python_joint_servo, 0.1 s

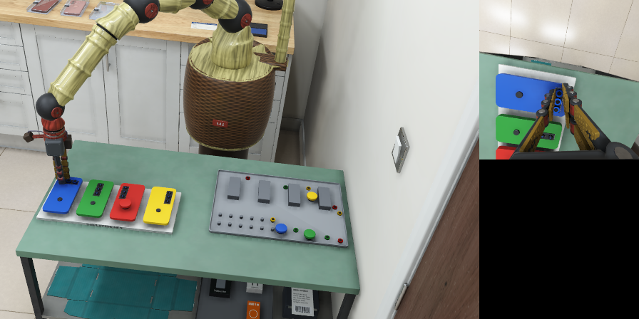R joints 38 56 22 53 0 48 -145, 626 -461 56, -1 0 -100, -95 -30 1, 15. Torso joints 300. Base. Camera 1853 208 1220, -78 -6 -62, -14 99 9
arm.servo_j([0.659, 0.978, 0.391, 0.928, -0.002, 0.846, -2.533])
arm.gripper.move(0.015)
torso.move(0.300)
base.move(0.000, 0.000, 0.000)

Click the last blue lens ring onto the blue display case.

arm.servo_j([0.659, 0.979, 0.393, 0.928, -0.001, 0.838, -2.535])
arm.gripper.move(0.030)
